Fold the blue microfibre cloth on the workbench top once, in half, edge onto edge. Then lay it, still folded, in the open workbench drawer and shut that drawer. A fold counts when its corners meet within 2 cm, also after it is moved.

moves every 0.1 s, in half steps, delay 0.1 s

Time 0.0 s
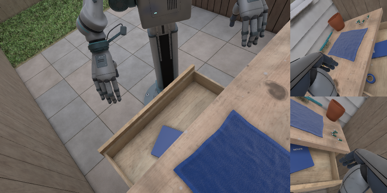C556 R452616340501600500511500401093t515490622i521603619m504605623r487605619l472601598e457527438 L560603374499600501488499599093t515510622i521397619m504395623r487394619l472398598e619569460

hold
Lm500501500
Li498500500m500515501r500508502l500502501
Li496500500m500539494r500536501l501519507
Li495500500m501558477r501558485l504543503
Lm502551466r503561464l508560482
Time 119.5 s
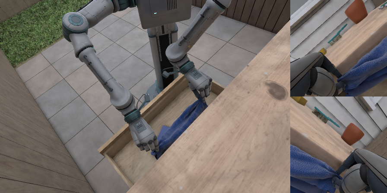C556 R480662298519592466547461421000t516541620i517560622m507533570r492528564l483531557e413589395 L531661346523592468445540573000t517460621i518441622m507468570r492472564l483469556e562566405

hold
R500502500499500498500
hold
hold
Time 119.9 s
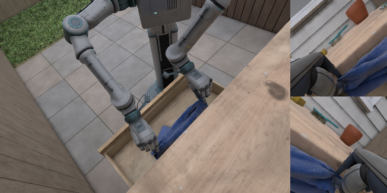C556 R480662297520591465546459421000t516541620i517560622m507533570r492528564l483531557e411591395 L531661346525591467445541573000t517460621i518441622m507468570r492472564l483469556e561566405

hold
hold
hold
hold
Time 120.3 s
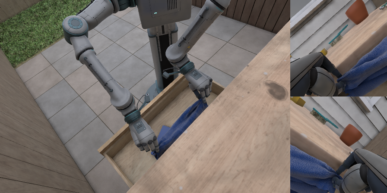C556 R480662297521591465546459421000t516541620i517560622m507533570r492528564l483531557e411592396 L531661346525591468445541573000t517460621i518441622m507468570r492472564l483469556e561566405

hold
hold
hold
hold
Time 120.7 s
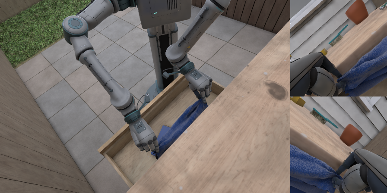C556 R480662297521591465546459421000t516541620i517560622m507533570r492528564l483531557e411592396 L531661346525591468445541573000t517460621i518441622m507468570r492472564l483469556e561566405

hold
hold
hold
hold
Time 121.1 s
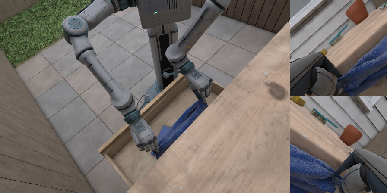C556 R480662297521591465546459421000t516541620i517560622m507533570r492528564l483531557e411592396 L531661346525591468445541573000t517460621i518441622m507468570r492472564l483469556e561566405

hold
hold
hold
hold
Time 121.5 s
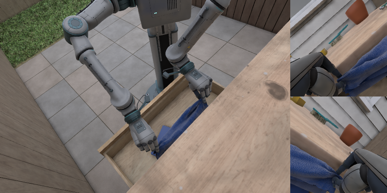C556 R480662297521591465546459421000t516541620i517560622m507533570r492528564l483531557e411592396 L531661346525591468445541573000t517460621i518441622m507468570r492472564l483469556e561566405

hold
hold
R497510499 L497512499
R494524500501500502500 L494524500
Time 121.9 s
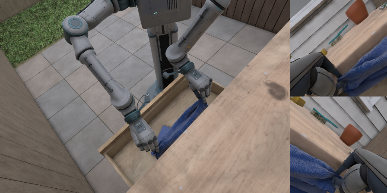C556 R480662297521591465546459421000t516541620i517560622m507533570r492528564l483531557e411592396 L531661346525591468445541573000t517460621i518441622m507468570r492472564l483469556e561566405

R486536503506500504500 L488534502504500505500
R485542510511498507500 L482540509510500509500
R485538516519498510500 L480538516518500514500e522532492
R483532523527500515500 L478534521524500519500
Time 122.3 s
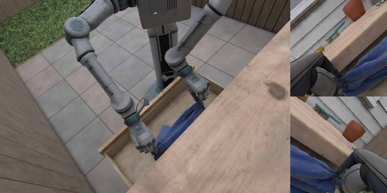C556 R477669298518593469547464420000t516541620i517560622m507533570r492528564l483531557e413592395 L528668347522593471444536575000t517460621i518441622m507468570r492472564l483469556e560571403

R479524523530500518500 L479528523527500522500t501479490
R473518519531500520500e630420481 L481524524530500523500
R472516517531502520500e641444487 L481522522530500523500
R477514517531502520500 L480524520530500523500
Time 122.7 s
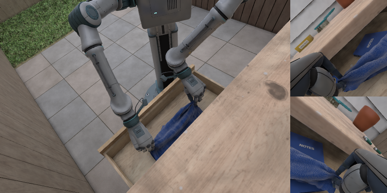C556 R473677304507599490551488415000t516540621i517560622m507533570r492528564l483531557e432576390 L523675353507599490440512579000t517461621i518442622m507468570r492472564l483469556e568576402

R479518523531500520500 L478524521527500522500
R477522524531500520500 L479524523527502522500
R479524523529500519500 L478524521525502521500
R483528522525500516500 L481526518522500517500t501477489
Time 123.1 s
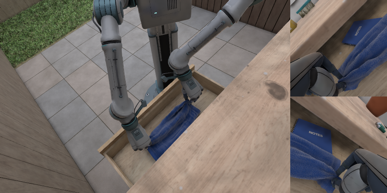C556 R466681309493599513550514415000t516539621i517558622m507533570r492528564l483531557e454575389 L518680358491599512441485579000t517461622i518442622m507468570r492472564l483469556e575582403

R490530512514500510500 L492528512512500510500
R496530501 L499528503503500503500
R501528497495500498500 L502528499497500497500
R505524496489500493500 L503522497491500493500
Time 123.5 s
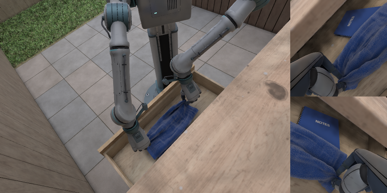C556 R464687312486596524549528417000t516538622i517558621m507533570r492528564l483531557e459581387 L515686361483596522442473577000t517462622i518443621m507468570r492472564l483469556e577588402

R503518497489500493500 L504516494489500493500
R501512497492500495500 L503512497492500495500
R502506499
L500502500
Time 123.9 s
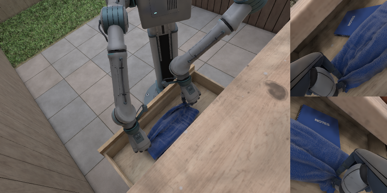C556 R465691312490598517549520415000t516539622i517558622m507533570r492528564l483531557e455582387 L516690360488598516441480579000t517461622i518442622m507468570r492472564l483469556e574589401

hold
hold
R500494500 L500494500
R500486500503500501500 L500486500503500501500
R500476500505500502500 L500474500505500502500
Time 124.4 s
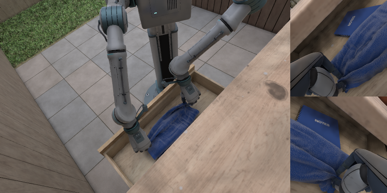C556 R465690312490598517550519415000t516539622i517558622m507533570r492528564l483531557e455582387 L516690360488598515441481579000t517461622i518442622m507468570r492472564l483469556e574589401

R498466501506500504500 L500466500506500504500
R498464501506500504500 L499464503506500504500
R495466504 L497468503506500504500
R495476504503500503500 L497476503
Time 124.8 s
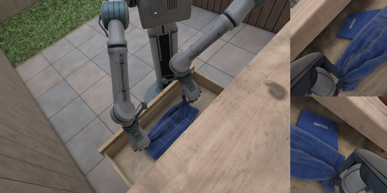C556 R464684312488597521549524416000t516539622i517558621m507533570r492528564l483531557e458578388 L516683361486597519442476578000t517461622i518443622m507468570r492472564l483469556e576585402

R497484503 L495484504
Re511498502
R500498500502500499500
hold
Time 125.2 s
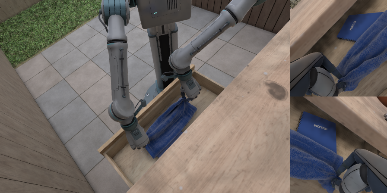C556 R464680313487597522549526416000t516538622i517558621m507533570r492528564l483531557e459575389 L515679361485597520442475577000t517462622i518443622m507468570r492472564l483469556e577583403

hold
L500500500
hold
R500502500 L502502499
R501508497 L504506499
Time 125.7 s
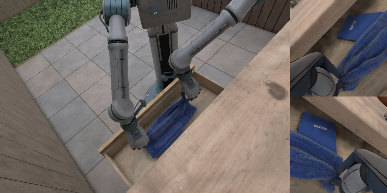C556 R464680313487597523549526417000t516538622i517558621m507533570r492528564l483531557e459576389 L515679361485597520442475577000t517462622i518443622m507468570r492472564l483469556e577583403

R504514494 L507514495
R505522492498500501500 L510520492
R508524488497500499500 L510526492497500499500
R511526489497500497500 L509528490497500497500
